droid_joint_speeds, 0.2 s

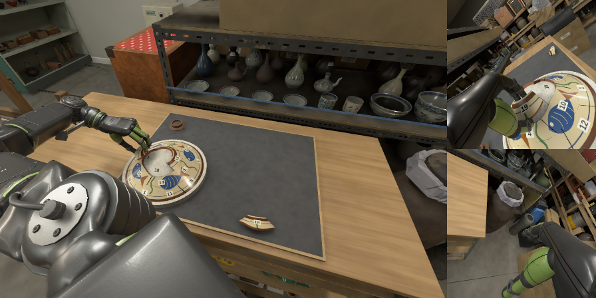R joints 46 94 -5 129 96 -91 39, 332 -351 364, 0 0 -100, 100 0 0, 96, tips 15 -12 123, 21 106 124, 4 106 125, -13 107 122, -28 104 102. L joints 106 117 -117 68 148 -90 -107, 192 585 123, 25 -32 -91, -57 71 -41, 39, tips 15 -20 124, 24 -74 126, 7 -74 125, -10 -42 56, -22 -42 51. Torso joints 422. Base. Head 46 46. Camera 76 60 592, 49 50 -72, 71 -70 0

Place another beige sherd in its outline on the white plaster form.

[-0.02, -0.02, 0.03, 0.00, -0.01, -0.02, 0.01, 0.00, 0.000, 0.000, 0.000, 0.000, 0.000, 0.000, 0.000, 0.000, 0.000, 0.000, 0.000, 0.000, 0.000, 0.000, 0.000, 0.03, -0.03, -0.07, -0.06, 0.03, -0.03, -0.05, 0.75, 0.000, 0.000, 0.000, 0.000, 0.000, 0.000, 0.000, 0.000, 0.000, 0.000, 0.000, 0.000, 0.000, 0.000, 0.000, 0.000, 0.000, 0.000, 0.00, 0.00, 0.00]
